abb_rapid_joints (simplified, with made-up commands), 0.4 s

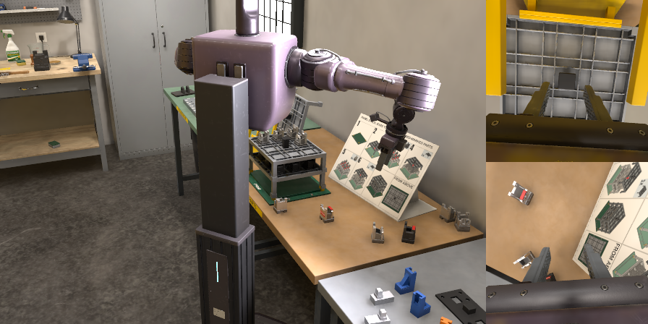R joints 101 103 -117 119 -71 3 -157, 304 -394 212, 3 24 -97, 99 -13 0, 49. L joints 74 40 -118 58 11 19 89, 724 218 186, 66 -57 -49, 65 76 0, 50. Torso joints 924. Base. Camera -1256 -723 906, 79 45 -41, 49 -87 -2
T_ROB_R: MoveAbsJ [100.6,103.2,-116.6,119.1,-71.5,2.8,-157.4], v10, fine, tool0;
T_ROB_R: g_MoveTo 49.2;
T_ROB_L: MoveAbsJ [73.9,40.3,-117.6,57.6,11.0,19.1,88.7], v10, fine, tool0;
T_ROB_L: g_MoveTo 49.7;
Set_torso [924.5];
Set_base [0.0,0.0,0.0];

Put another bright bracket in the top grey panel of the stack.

T_ROB_R: MoveAbsJ [96.0,104.2,-114.4,100.8,-67.4,11.3,-163.2], v300, fine, tool0;
T_ROB_L: MoveAbsJ [73.8,40.1,-117.5,57.3,11.1,19.1,88.7], v10, fine, tool0;
Set_base [0.1,0.0,0.0];
